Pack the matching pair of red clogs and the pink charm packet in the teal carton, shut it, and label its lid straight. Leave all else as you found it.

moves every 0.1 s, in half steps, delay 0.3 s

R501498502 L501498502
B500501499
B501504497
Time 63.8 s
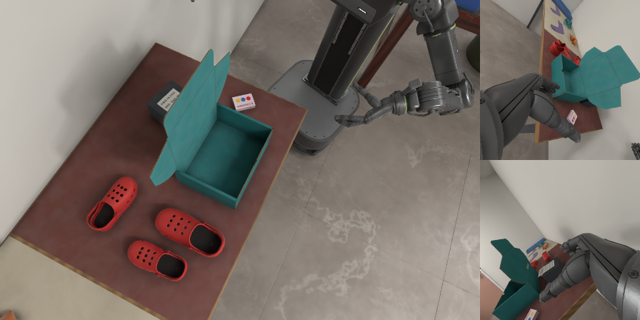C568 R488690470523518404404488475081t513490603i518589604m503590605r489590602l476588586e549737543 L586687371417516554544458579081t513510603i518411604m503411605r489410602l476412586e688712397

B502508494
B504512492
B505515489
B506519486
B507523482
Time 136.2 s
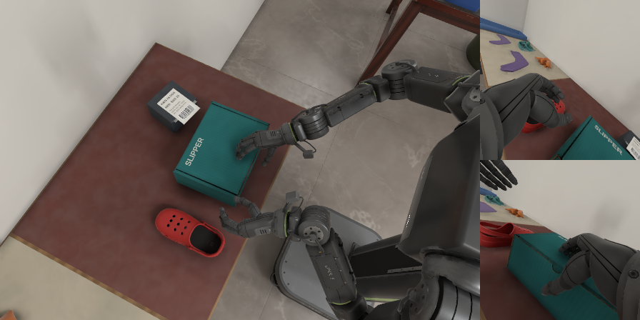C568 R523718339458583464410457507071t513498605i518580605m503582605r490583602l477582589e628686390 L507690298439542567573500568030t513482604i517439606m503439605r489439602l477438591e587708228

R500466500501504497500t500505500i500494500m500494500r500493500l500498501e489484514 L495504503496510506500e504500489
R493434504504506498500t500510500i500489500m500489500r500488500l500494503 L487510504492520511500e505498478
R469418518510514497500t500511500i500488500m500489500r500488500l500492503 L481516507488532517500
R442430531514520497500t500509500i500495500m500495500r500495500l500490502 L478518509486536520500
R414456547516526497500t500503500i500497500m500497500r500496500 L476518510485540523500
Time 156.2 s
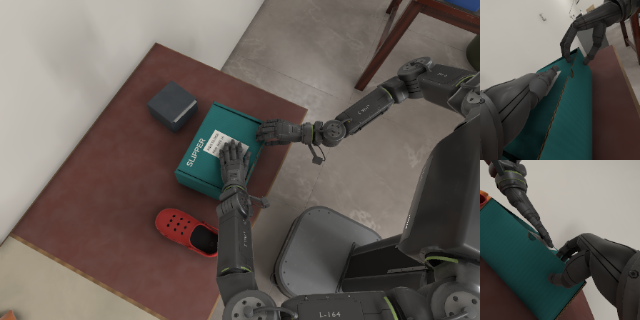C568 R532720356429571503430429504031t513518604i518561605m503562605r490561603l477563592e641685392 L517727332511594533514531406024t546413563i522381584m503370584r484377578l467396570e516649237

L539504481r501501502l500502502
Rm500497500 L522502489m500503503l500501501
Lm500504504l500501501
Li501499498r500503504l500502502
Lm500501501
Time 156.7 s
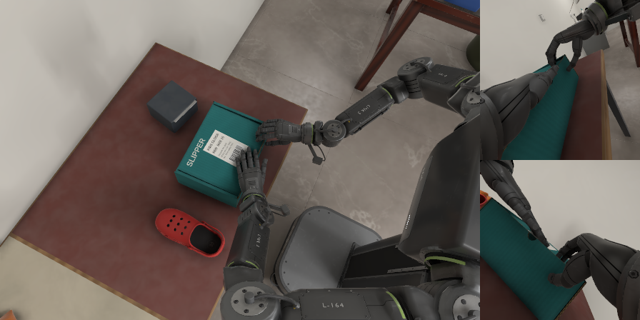C568 R532720356429571503430429504031t513518604i517561605m503562605r490561603l477563592e641685392 L527728328511594533516531406024t546413563i522380583m504371586r485376580l466396571e515642239

Ri501500500 Li501499498m500502501r500503504
R504490498t500494500i501506500m500504500r500506500l500506500 L504490496i501498497r501505505l501502502e500496496
R511466499t500488500i501512500m500511500r500511500l500512500 L509466491e498476487
R518438505t500483500i500516500m500518500r500514500l500515499 L511440481i501498496m500502502
R529418517t500484500i500515500m500516500r500515500l500513497 L511418468i500500499m500499500r500500499l500499499
R533410535 L503410452m500499500r499497497
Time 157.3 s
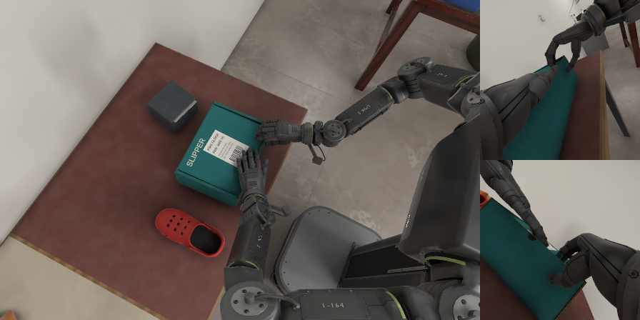C568 R533719356429571503429429504039t513514604i518566605m503565606r490566603l477568592e641685393 L528726327511594532516530406023t546413563i522381583m504373587r486380584l467398573e515641238

R538412555t500495500e538418550 L488410435m500498499
R541420574 L472418420i500500499m500499499
R541430587 L459430409i500497496r500499499
R537444589 L455446408
R531460581 L458462418
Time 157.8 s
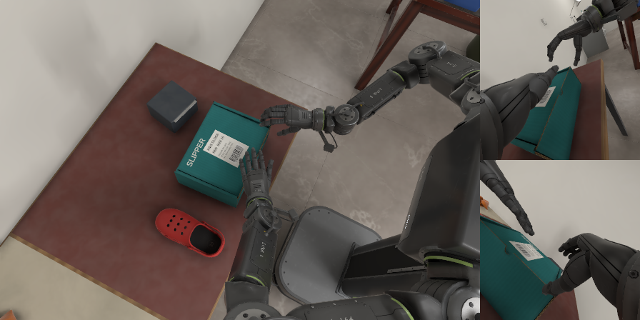C568 R539701364430571503429429504070t513498604i518581605m503581606r490581603l477581589e649670402 L527708317511594532515530406023t546413563i522383586m504371586r485379582l467397572e517626225

R523476560 L468476440
R512488534 L481488465
hold
R502498504
hold
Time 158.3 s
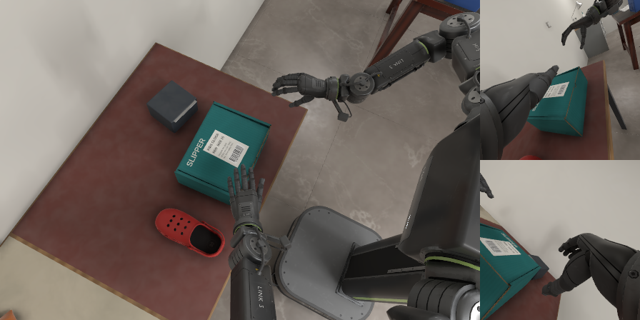C568 R545693379430571503429429504070t513498604i518581605m503581606r490581603l477581589e658657406 L520701302511594532515530406023t546413563i522382585m504371586r485378582l467397572e524625205

hold
R502498499502500499500
hold
hold
hold
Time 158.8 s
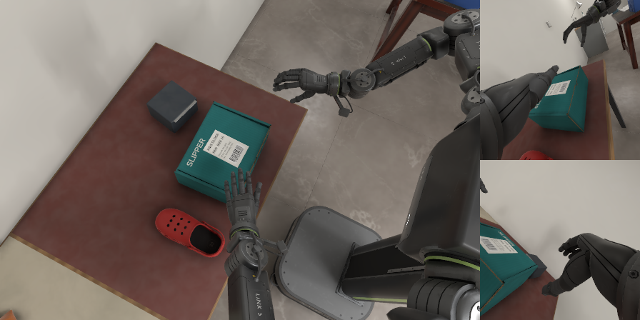C568 R545693380430571503429429504070t513498604i518581605m503581606r490581603l477581589e658656407 L519700301511594532515530406023t546413563i522382585m504371586r485378582l467397572e525625204

hold
hold
L501498497
hold
hold
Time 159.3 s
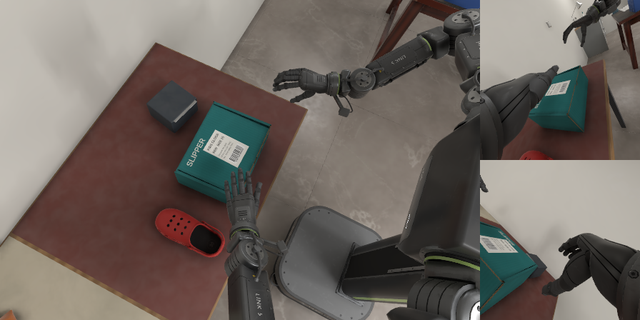C568 R545693380430571504429430504070t513498604i518581605m503581606r490581603l477581589e658656407 L519700301511594532515530406023t546413563i522382585m504371586r485378582l467397572e525625204

hold
hold
hold
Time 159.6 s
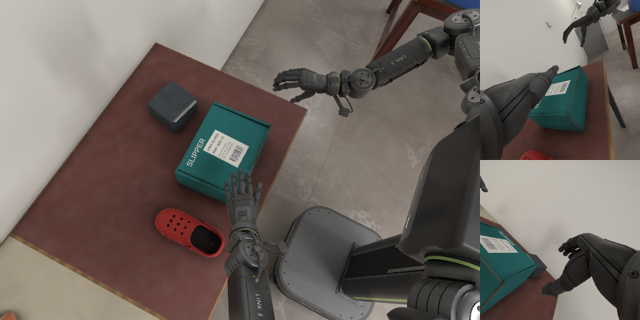C568 R545693380430571504429430504070t513498604i518581605m503581606r490581603l477581589e658656407 L519700301512594532515530406023t546413563i522382585m504371586r485378582l467397572e525625204

L502500499
done
